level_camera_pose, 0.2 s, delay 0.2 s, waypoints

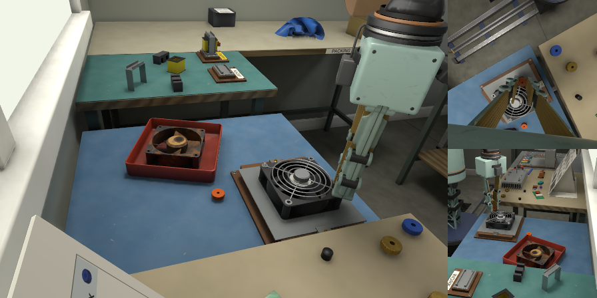R 229 322 389, 0 100 0, -35 0 -94, 23. Camera 413, 3 57 82, 100 -6 0
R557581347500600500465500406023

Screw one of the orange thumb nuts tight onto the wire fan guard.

R557580347500600500496500400033
